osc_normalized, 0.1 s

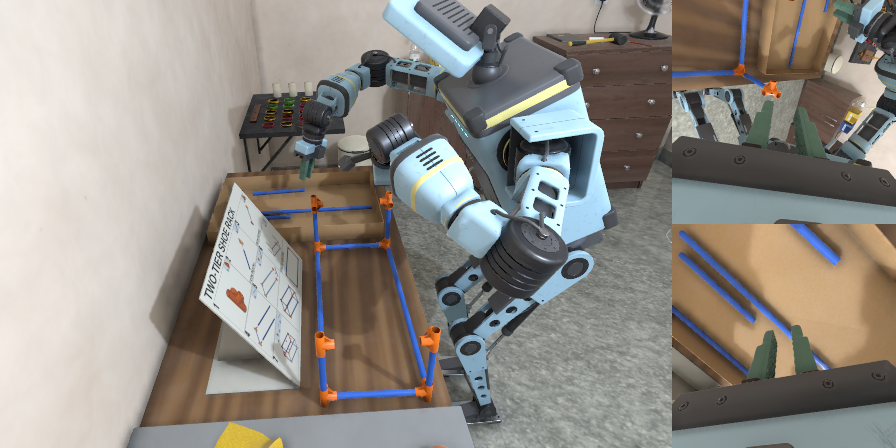R 586 -213 126, 24 2 -97, -55 -82 -16, 19. L 392 164 313, 1 -71 -71, 0 -71 71, 26. Base. Camera 503 1056 770, -1 -83 -55, -100 3 -3

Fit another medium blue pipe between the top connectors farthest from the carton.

[0.095, -0.106, -0.035, -0.043, -0.028, 0.168, 0.65, 0.000, 0.000, 0.000, 0.000, 0.000, 0.000, 0.52, 0.000, 0.000, 0.000]
